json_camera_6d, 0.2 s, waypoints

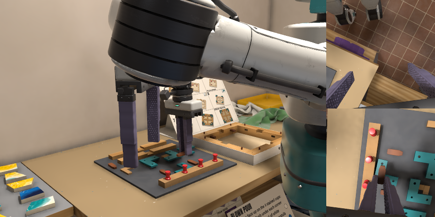R 73 136 1083, 7 98 17, -64 -9 77, 15. L -38 74 641, 2 97 23, -26 22 -94, 128. Base. Camera 458, -2 -97 -23
{"right": {"position": [0.073, 0.136, 1.083], "rotation": [-0.767, 0.160, -0.621, -0.638, -0.086, 0.765], "gripper": 0.015}, "left": {"position": [-0.038, 0.074, 0.641], "rotation": [0.965, 0.039, -0.258, -0.260, 0.224, -0.939], "gripper": 0.128}, "base": [0.000, 0.000, 0.000]}

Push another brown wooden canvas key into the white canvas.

{"right": {"position": [0.098, 0.132, 1.098], "rotation": [-0.657, 0.168, -0.735, -0.749, -0.044, 0.661], "gripper": 0.000}, "left": {"position": [-0.038, 0.074, 0.641], "rotation": [0.965, 0.040, -0.258, -0.260, 0.224, -0.939], "gripper": 0.128}, "base": [0.000, 0.000, 0.000]}
